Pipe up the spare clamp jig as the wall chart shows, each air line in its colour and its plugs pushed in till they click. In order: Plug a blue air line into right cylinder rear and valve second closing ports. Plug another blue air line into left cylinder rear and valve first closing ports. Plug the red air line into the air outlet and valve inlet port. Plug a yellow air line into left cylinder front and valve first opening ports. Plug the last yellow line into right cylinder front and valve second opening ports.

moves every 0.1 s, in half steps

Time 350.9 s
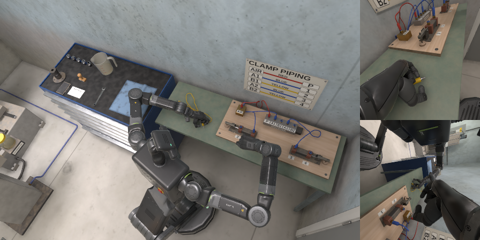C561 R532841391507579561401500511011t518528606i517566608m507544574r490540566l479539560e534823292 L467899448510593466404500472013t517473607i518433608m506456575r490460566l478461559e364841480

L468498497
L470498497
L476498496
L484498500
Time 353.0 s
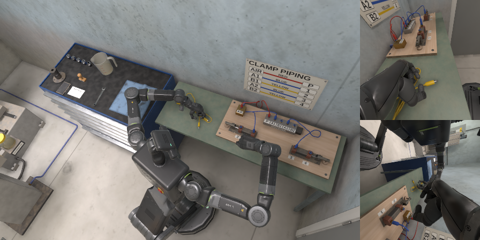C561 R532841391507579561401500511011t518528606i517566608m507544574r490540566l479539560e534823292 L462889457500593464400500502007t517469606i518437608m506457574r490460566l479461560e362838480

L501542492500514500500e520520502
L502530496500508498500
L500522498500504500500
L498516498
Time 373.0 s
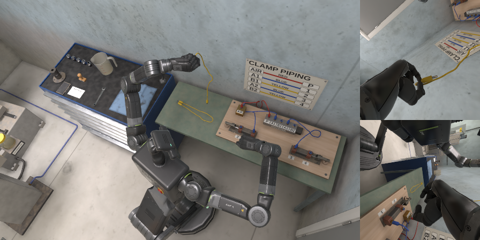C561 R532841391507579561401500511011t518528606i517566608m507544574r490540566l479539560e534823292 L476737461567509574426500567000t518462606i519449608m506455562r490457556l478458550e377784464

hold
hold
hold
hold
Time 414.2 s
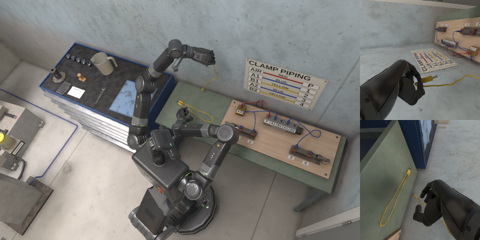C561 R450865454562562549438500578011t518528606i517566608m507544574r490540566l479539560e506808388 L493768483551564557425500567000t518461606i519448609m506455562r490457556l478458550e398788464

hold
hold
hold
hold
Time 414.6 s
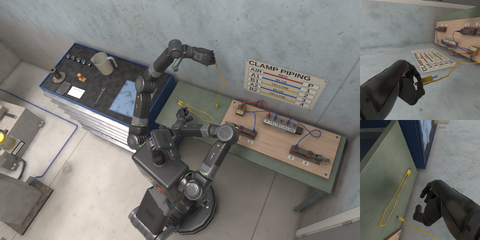C561 R450865454562562549438500578011t518528606i517566608m507544574r490540566l479539560e506808388 L493768483551564557425500567000t518461606i519448609m506455562r490457556l478458550e398788464

hold
hold
hold
hold
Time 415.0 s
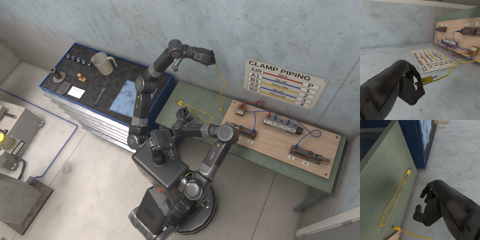C561 R450865454562562549438500578011t518528606i517566608m507544574r490540566l479539560e506808388 L493768483551564557425500567000t518461606i519448609m506455562r490457556l478458550e398788464

hold
hold
hold
L497498494
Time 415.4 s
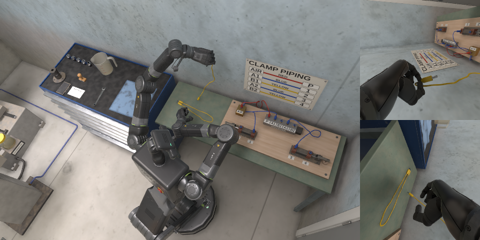C561 R450865454562562549438500578011t518528606i517566608m507544574r490540566l479539560e506808388 L493768483551564557425500567000t518461606i519448609m506455562r490457556l478458550e398788464

L493500491
L488502483
L484502479
L482504476
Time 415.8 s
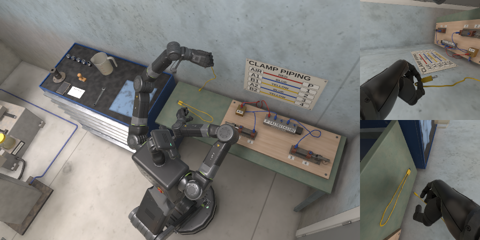C561 R450865454562562549438500578011t518528606i517566608m507544574r490540566l479539560e506808388 L491769480551564557425500567000t518461606i519448609m506455562r490457556l478458550e395789465

L479504474e473500507
L477504472
L475502470
L473502467
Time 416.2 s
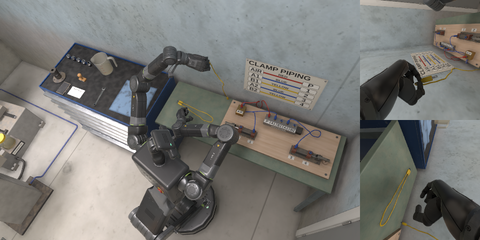C561 R450865454562562549438500578011t518528606i517566608m507544574r490540566l479539560e507808388 L486770475551564558425500567000t518461606i519448609m506455562r490457556l478458550e389789467

L470500465
L468500463
L468500463
L468498465
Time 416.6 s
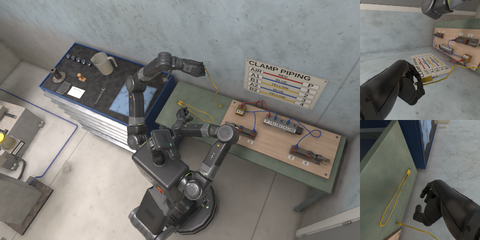C561 R450865454562562549438500578011t518528606i517566608m507544574r490540566l479539560e507808388 L479771467551564558425500567000t518461606i519448609m506455562r490457556l478458550e383790468

L473498467e476496500
L479500474e480492498
L488500483e488496499
L498498496
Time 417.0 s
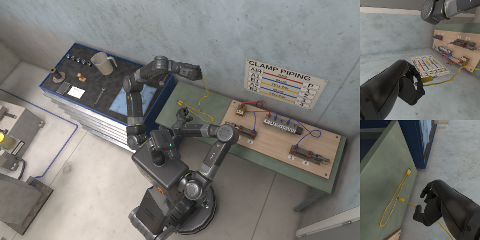C561 R450865454562562549438500578011t518528606i517566608m507544574r490540566l479539560e507808388 L475771463551564557425500567000t518461606i519448609m506455562r490457556l478458550e379789468

L507498509
L518500524
L526500536
L528500541
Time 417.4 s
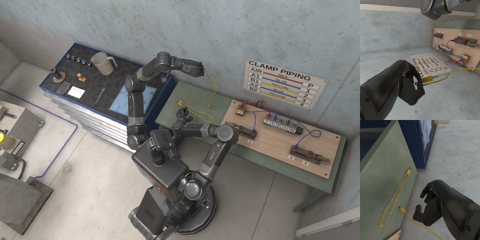C561 R450865454562562549438500578011t518528606i517566608m507544574r490540566l479539560e507808388 L479772470551564557425500567000t518461606i519448609m506455562r490457556l478458550e382790468

L528498541
L528498541
L526500538
L521498528
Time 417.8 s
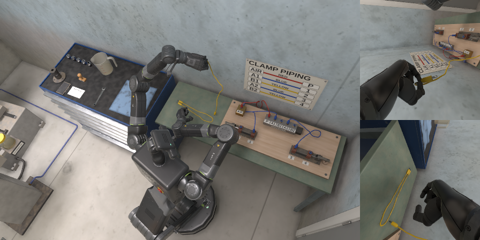C561 R450865454562562549438500578011t518528606i517566608m507544574r490540566l479539560e507808388 L484772478551564557425500567000t518461606i519448609m506455562r490457556l478458550e388791468

L514498515
L505498506
hold
hold
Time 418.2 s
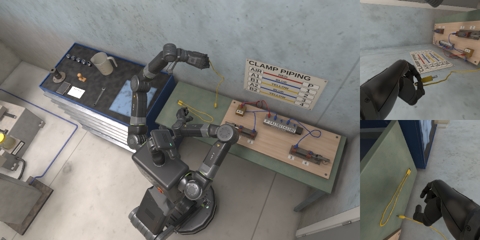C561 R450865454562562549438500578011t518528606i517566608m507544574r490540566l479539560e506808388 L486772481551564557425500567000t518461606i519448609m506455562r490457556l478458550e389791468

hold
hold
hold
hold
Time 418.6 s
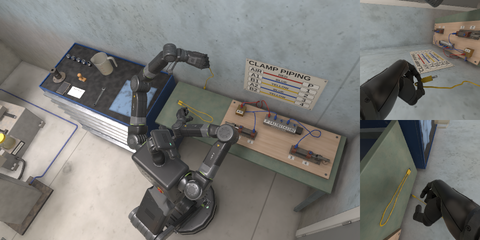C561 R450865454562562549438500578011t518528606i517566608m507544574r490540566l479539560e506808388 L486772481551564557425500567000t518461606i519448609m506455562r490457556l478458550e389791468

hold
hold
hold
hold
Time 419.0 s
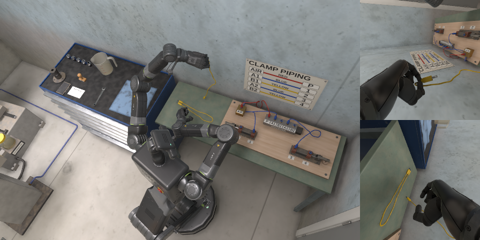C561 R450865454562562549438500578011t518528606i517566608m507544574r490540566l479539560e507808388 L486772481551564557425500567000t518461606i519448609m506455562r490457556l478458550e389791468

hold
hold
hold
hold
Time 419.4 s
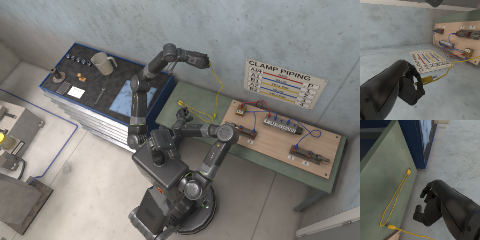C561 R450865454562562549438500578011t518528606i517566608m507544574r490540566l479539560e507808388 L486772481551564557425500567000t518461606i519448609m506455562r490457556l478458550e389791468

hold
hold
hold
hold
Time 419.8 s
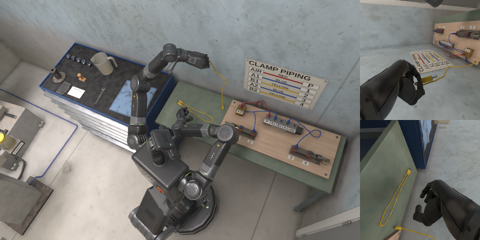C561 R450865454562562549438500578011t518528606i517566608m507544574r490540566l479539560e507808388 L486772481551564557425500567000t518461606i519448609m506455562r490457556l478458550e389791468

hold
hold
hold
hold
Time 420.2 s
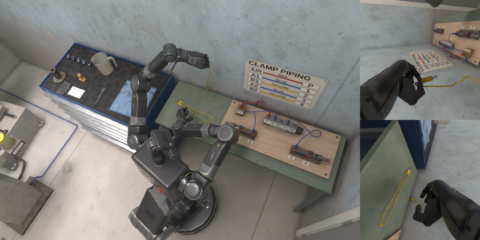C561 R450865454562562549438500578011t518528606i517566608m507544574r490540566l479539560e507808388 L486772481551564557425500567000t518461606i519448609m506455562r490457556l478458550e389791468

hold
hold
hold
hold
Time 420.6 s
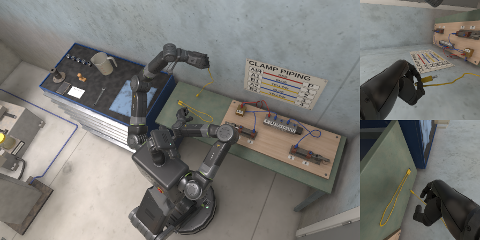C561 R450865454562562549438500578011t518528606i517566608m507544574r490540566l479539560e507808388 L486772481551564557425500567000t518461606i519448609m506455562r490457556l478458550e389791468

hold
hold
hold
hold
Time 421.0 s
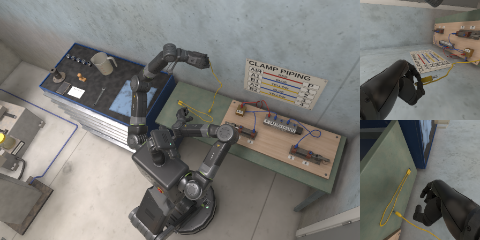C561 R450865454562562549438500578011t518528606i517566608m507544574r490540566l479539560e507808388 L486772481551564557425500567000t518461606i519448609m506455562r490457556l478458550e389791468

hold
hold
hold
hold
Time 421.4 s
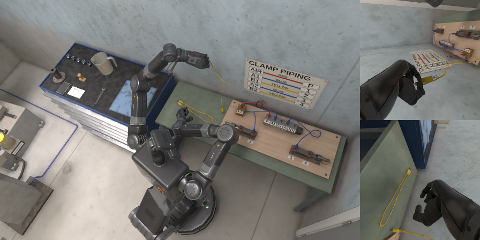C561 R450865454562562549438500578011t518528606i517566608m507544574r490540566l479539560e507808388 L486772481551564557425500567000t518461606i519448609m506455562r490457556l478458550e389791468

hold
hold
hold
hold
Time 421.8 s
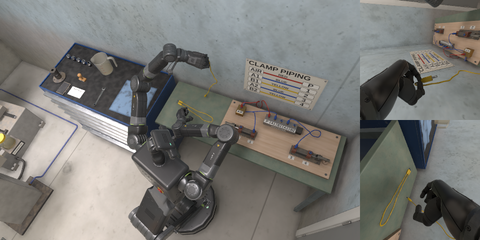C561 R450865454562562549438500578011t518528606i517566608m507544574r490540566l479539560e507808388 L486772481551564557425500567000t517461606i519448609m506455562r490457556l478458550e389791468

hold
hold
hold
hold
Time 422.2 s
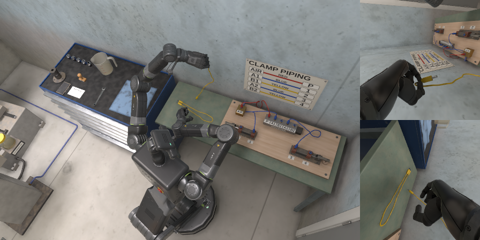C561 R450865454562562549438500578011t518528606i517566608m507544574r490540566l479539560e507808388 L486772481551564557425500567000t517461606i519448609m506455562r490457556l478458550e389791468

hold
hold
hold
hold
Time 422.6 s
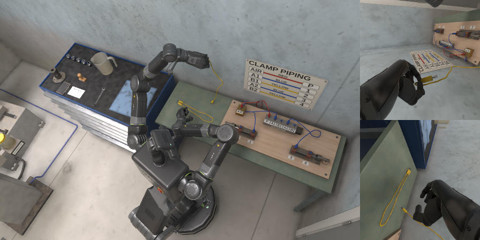C561 R450865454562562549438500578011t518528606i517566608m507544574r490540566l479539560e507808388 L486772481551564557425500567000t517461606i519448609m506455562r490457556l478458550e389791468

hold
hold
hold
hold
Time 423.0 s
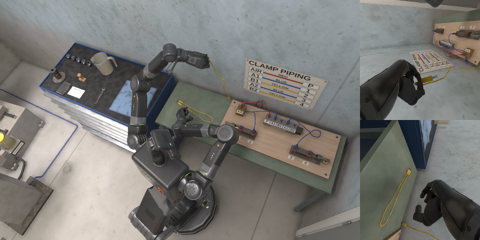C561 R450865454562562549438500578011t518528606i517566608m507544574r490540566l479539560e507808388 L486772481551564557425500567000t517461606i519448609m506455562r490457556l478458550e389791468

hold
hold
hold
hold
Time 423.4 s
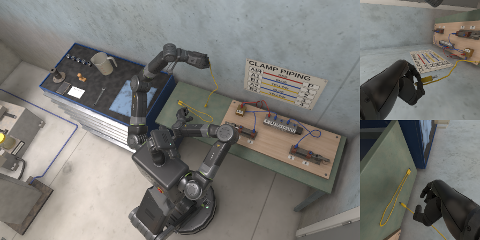C561 R450865454562562549438500578011t518528606i517566608m507544574r490540566l479539560e507808388 L486772481551564557425500567000t517461606i519448609m506455562r490457556l478458550e389791468

hold
hold
hold
hold
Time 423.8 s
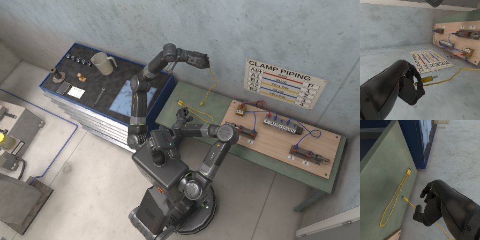C561 R450865454562562549438500578011t518528606i517566608m507544574r490540566l479539560e507808388 L486772481551564557425500567000t517461606i519448609m506455562r490457556l478458550e389791468

hold
hold
hold
hold
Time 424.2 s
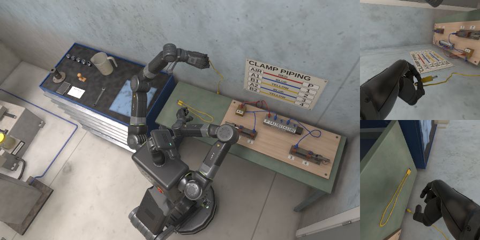C561 R450865454562562549438500578011t518528606i517566608m507544574r490540566l479539560e507808388 L486772481551564557425500567000t517461606i519448609m506455562r490457556l478458550e389791468

hold
hold
hold
hold
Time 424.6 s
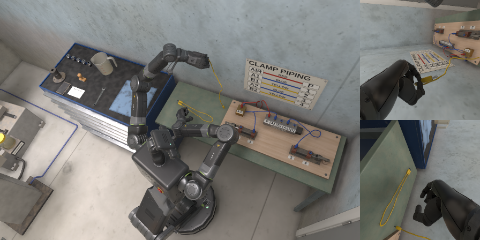C561 R450865454562562549438500578011t518528606i517566608m507544574r490540566l479539560e507808388 L486772481551564557425500567000t517461606i519448609m506455562r490457556l478458550e389791468

hold
hold
hold
hold
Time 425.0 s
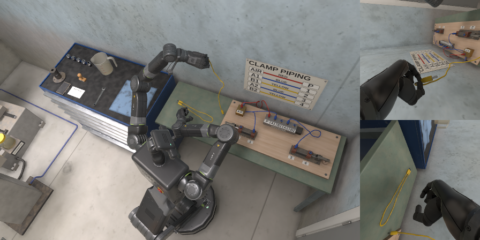C561 R450865454562562549438500578011t518528606i517566608m507544574r490540566l479539560e507808388 L486772481551564557425500567000t517461606i519448609m506455562r490457556l478458550e389791468

hold
hold
hold
hold
